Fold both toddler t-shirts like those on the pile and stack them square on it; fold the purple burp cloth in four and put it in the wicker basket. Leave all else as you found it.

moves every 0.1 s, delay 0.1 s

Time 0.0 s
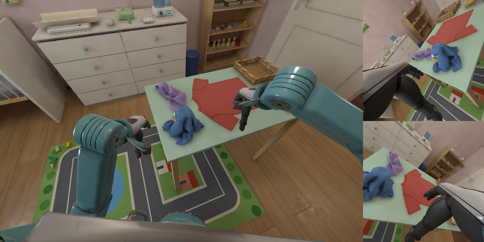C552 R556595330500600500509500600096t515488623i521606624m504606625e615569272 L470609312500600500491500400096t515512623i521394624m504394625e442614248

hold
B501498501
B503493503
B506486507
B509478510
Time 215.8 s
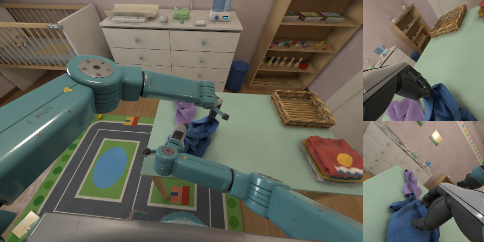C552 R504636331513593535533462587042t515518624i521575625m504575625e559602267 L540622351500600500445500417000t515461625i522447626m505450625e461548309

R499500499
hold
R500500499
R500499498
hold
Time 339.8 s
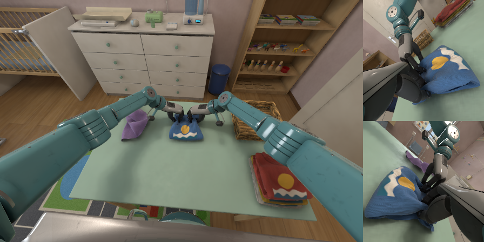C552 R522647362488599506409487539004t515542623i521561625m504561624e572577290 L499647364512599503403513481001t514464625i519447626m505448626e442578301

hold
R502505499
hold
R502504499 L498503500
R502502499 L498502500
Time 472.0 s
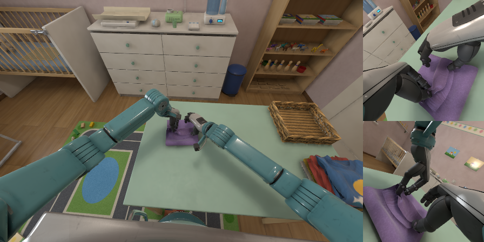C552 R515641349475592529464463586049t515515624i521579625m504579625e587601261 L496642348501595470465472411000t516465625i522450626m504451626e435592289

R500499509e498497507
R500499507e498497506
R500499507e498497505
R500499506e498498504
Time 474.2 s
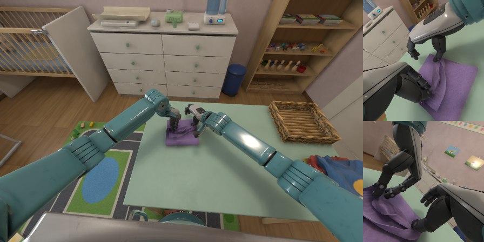C552 R516641362475592529464463586049t515515624i521579625m504579625e583595272 L496642348501595470465472410000t516465625i522450626m504451626e435592289

R500501509
R500500509
R500500509
R500501508
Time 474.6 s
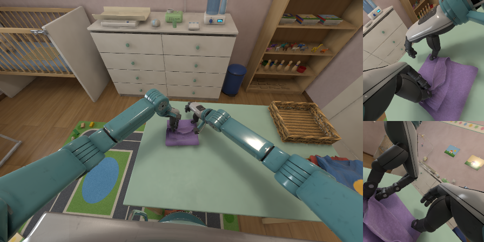C552 R516641367475592529464463586049t515515624i521579625m504579625e581593275 L496642348501595470465472411000t516465625i522450626m504451626e435592289

R501500507
R500500505
R500500504
R500500502
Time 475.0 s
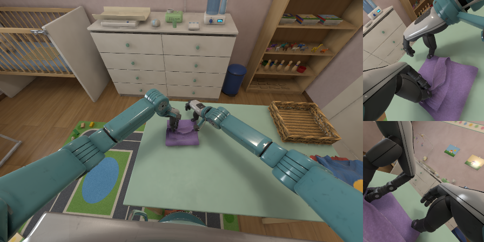C552 R516641369475592529464463586049t515515624i521579625m504579625e579591278 L496642348501595470465472411000t516465625i522450626m504451626e435592289

hold
hold
hold
R500498500 L500500500501500499500
R501495500 L500500500502500499500t500488495i498503498m500498499
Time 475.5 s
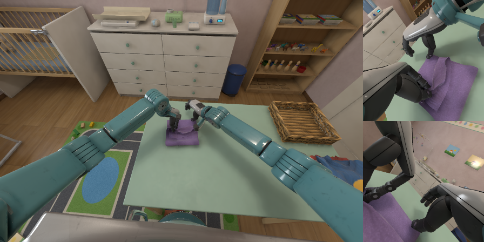C552 R516641370475592529464463586049t515515624i521579625m504579625e579591278 L496642348501595470465472411000t516465625i522450626m504451626e435592289

R502491499 L500500499504500499500t499506499i500485501m500487500
R502489499 L500499499505500498500t499519499i500476501m500475501
R502487499 L500499499506499498500t500523500i500474500m500479500
R503487498 L499500499506499498500t500517500i499482499m500484499
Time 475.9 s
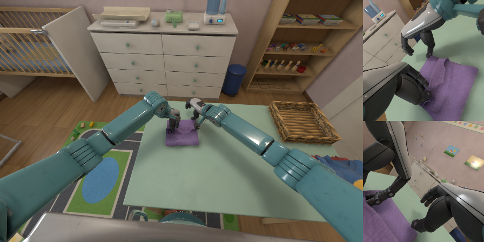C552 R517638370475592529464463586049t515515624i521579625m504579625e581591278 L496642348503597475465478409015t515469624i522439626m504439626e433594287

R503489497 L499500499507499498500t500507500i499492499m500492499
R502492497 L500500499507499497500m500495500
R502495495 L500499499507499497500e491503493
R502496492 L499499499507499498500
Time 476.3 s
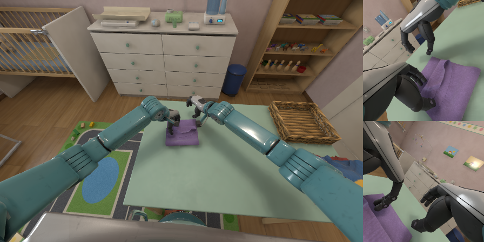C552 R518633369475592530464463586049t515515624i521579625m504579625e584590277 L496642348507599485465488407048t515485624i521421625m504422625e430596283

R502497488 L499500498507499498500
R502498484 L500500497506499497500
R502499482 L500499498506499497500
R501499482 L499499499507499498500
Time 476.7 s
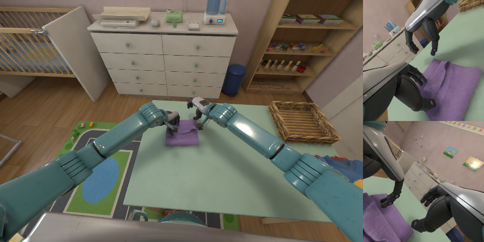C552 R519632364475592529464463586049t515515624i521579625m504579625e587592274 L496642347511599495467499406049t515485624i521421625m504421625e426598279

R500499482 L499499498507499498500
R499500484 L499499498507499498500
R500501486e507504492 L499498499507499498500
R499502486e506503492 L499498498507500498500
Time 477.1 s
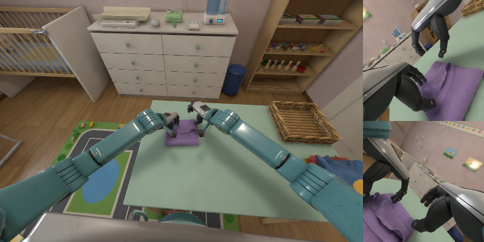C552 R519631356475592530464463586049t515515624i521579625m504579625e590595269 L495641347514599505468510406049t515485624i521421625m504421625e424600275

R499503486 L499498498507500498500
R499504487 L500498498507499498500
R499506489 L500498499507499498500
R499507491 L500498499507499498500
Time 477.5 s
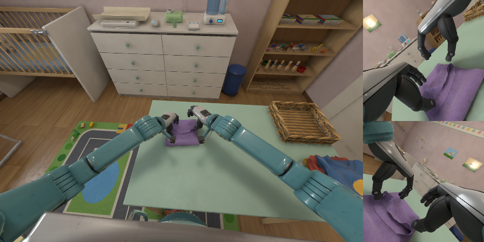C552 R519632350475592530464463586049t515515624i521579625m504579625e592597265 L495640347517597516469520407049t515485624i521421625m504421625e422602271

R499508493 L500499498506499498500
R499509495 L500500498505500499500
R499511497 L500501499503500499500
R499513498 L500502500
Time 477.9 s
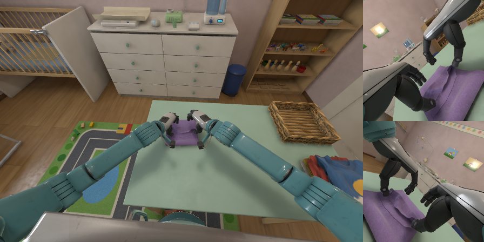C552 R518636347475592530464463586049t515515624i521579625m504579625e592599262 L495639346519595525471529409049t515485624i521421625m504421625e422604267

R499511499 L500503499
R499508500 L500503499
hold
hold
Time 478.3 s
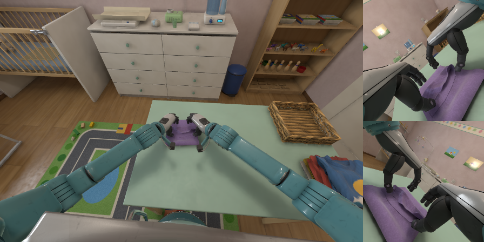C552 R518640347475592529464463586049t515515624i521579625m504579625e590601261 L495640346520595526471531409049t515485624i521421625m504421625e422605266

hold
R500501501 L500502500
R501502501 L500503500
R501502501 L500504500
